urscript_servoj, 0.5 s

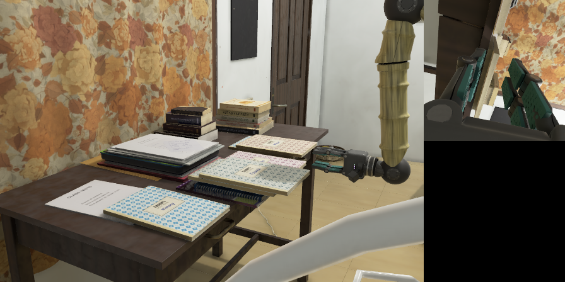R joints 121 25 -13 125 7 98 90, 665 -564 14, 82 -57 1, -1 1 100, 36. Torso joints 503. Base. Camera 1115 668 426, -7 -96 -27, -100 8 -1
servoj([2.1148, 0.4349, -0.2320, 2.1757, 0.1143, 1.7031, 1.5696])
rq_move(172)
set_torso([0.503])
set_base([0.000, 0.000, 0.0000])

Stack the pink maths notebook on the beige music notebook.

servoj([2.0786, 0.3401, -0.0377, 2.1613, 0.2879, 1.7086, 1.4754])
